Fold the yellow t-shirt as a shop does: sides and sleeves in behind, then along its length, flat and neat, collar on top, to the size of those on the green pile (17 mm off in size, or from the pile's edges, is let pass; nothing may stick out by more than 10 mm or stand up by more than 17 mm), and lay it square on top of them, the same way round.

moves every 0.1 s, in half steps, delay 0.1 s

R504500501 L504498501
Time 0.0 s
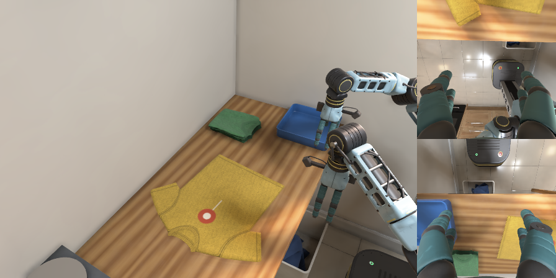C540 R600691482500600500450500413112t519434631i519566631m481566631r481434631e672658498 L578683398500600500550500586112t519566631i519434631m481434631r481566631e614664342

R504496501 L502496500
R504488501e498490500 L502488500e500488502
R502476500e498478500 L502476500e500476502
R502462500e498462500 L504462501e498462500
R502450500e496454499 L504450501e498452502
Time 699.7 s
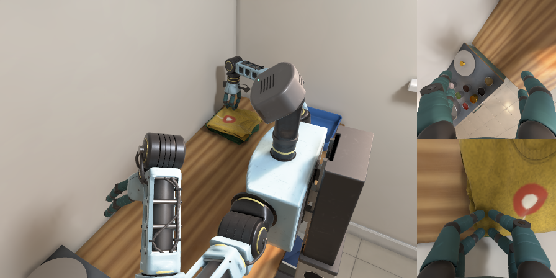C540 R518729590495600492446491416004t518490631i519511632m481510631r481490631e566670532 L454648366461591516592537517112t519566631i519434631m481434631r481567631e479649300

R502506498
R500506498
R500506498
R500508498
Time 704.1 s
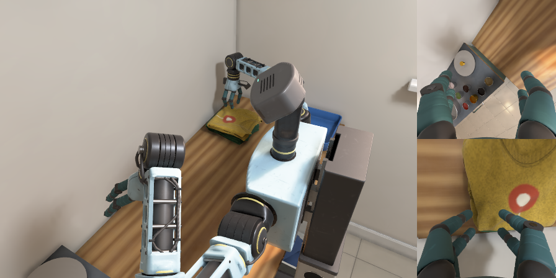C540 R519723589495600493446491416054t518464632i519534632m481534632r481466632e568668532 L454648366461591516592537517112t519566631i519434631m481434631r481567631e479649300

R517464464504502499500t500482499
R520464455504502499500t500493499m500510499
R522464447504502499500
R525466442504502499500
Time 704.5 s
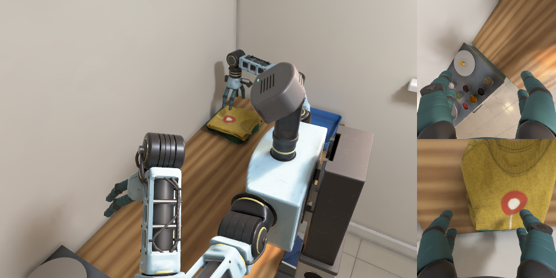C540 R521717584496600496445495417112t518434631i519565631m481565631r481435631e576666531 L454648366461591516592537517112t519566631i519434631m481434631r481567631e479649300

R528466438504502499500
R528466436
R528468434502502500500
R528470436502502500500
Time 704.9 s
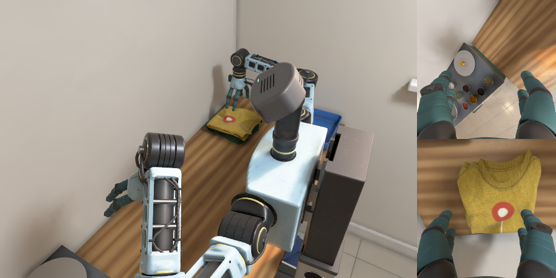C540 R525712575496600500444498417112t518434631i519566631m481566631r481434631e588665528 L454648366461591516592536517112t519566631i519434631m481434631r481567631e479649300

R527472440502502498500
R524474445
R521478451
R514486466
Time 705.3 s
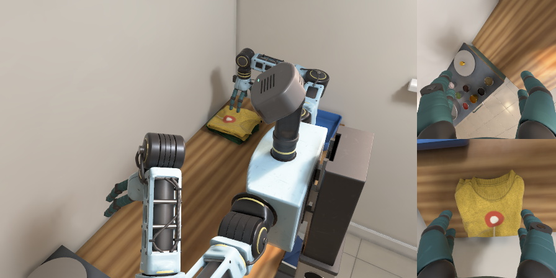C540 R529707564497600502443500418112t518434631i519566631m481566631r481434631e596663525 L454648366461591516592537517112t519566631i519434631m481434631r481567631e479649300

R508494481500500500500
hold
hold
hold
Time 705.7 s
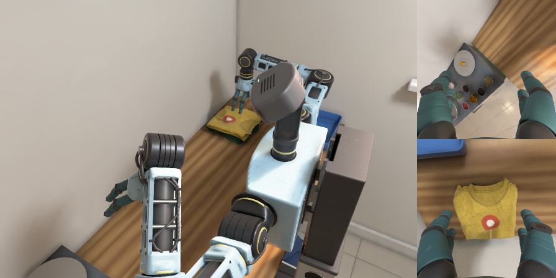C540 R531705560497600502443500418112t518434631i519566631m481566631r481434631e599663523 L454648366461591516592537517112t519566631i519434631m481434631r481567631e479649300

hold
R502498498
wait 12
R502498498
hold
hold
R495498495502500498500t500512500i500488500m500488500r500512500
R488498490507500495500
R481498484512500492500t500511500i500489500m500489500r500511500
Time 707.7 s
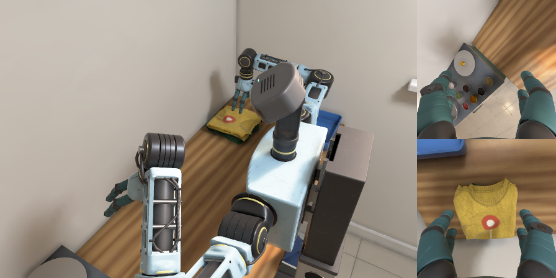C540 R531705560498600503443501418104t518440632i519561632m481561632r481439632e599663523 L454648366461591516592537517112t519566631i519434631m481434631r481567631e479649300

R477498482514500490500t500511499i500490499m500490499r500510499
R475500481514500490500t500511500i500490500m500489500r500510500
R473500481514500490500t500511500i500489500m500489500r500510500
R471502481514500488500t500512500i500489500m500488500r500511500
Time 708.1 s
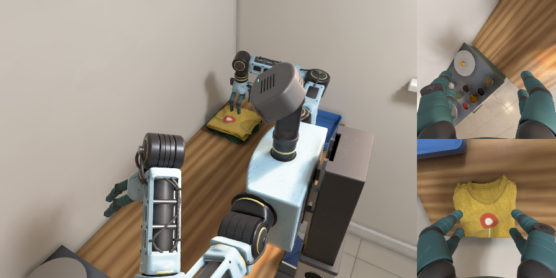C540 R527705558503599510443510419078t518454631i519548631m481548631r481452631e596663525 L454648366461591516592537517112t519566631i519434631m481434631r481567631e479649300

R469502478516500489500t500512500i500489500m500489500r500511500
R469502478519500487500t500512500i500489500m500489500r500511500
R469502478519498487500t500512500i500489500m500488500r500511500
R467504478519498487500t500505500i500488500m500488500r500512500
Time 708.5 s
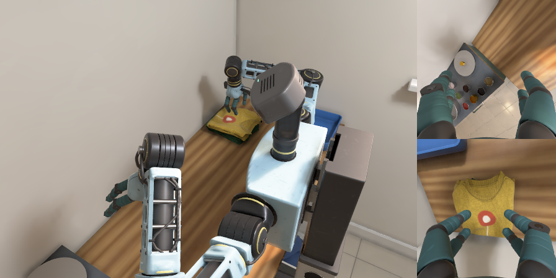C540 R522706555510597520444523420051t518468631i519536632m481536631r481464632e590664527 L454648366461591516592537517112t519566631i519434631m481434631r481567631e479649300

R467504478519500485500t500505500i500495500m500495500r500510500
R467506480521500486500t500503500i500494500m500494500r500506500
R467506480521500486500t500504499i500494499m500494499r500505499
R467508480523500486500t500512497i500482495m500482495r500516495
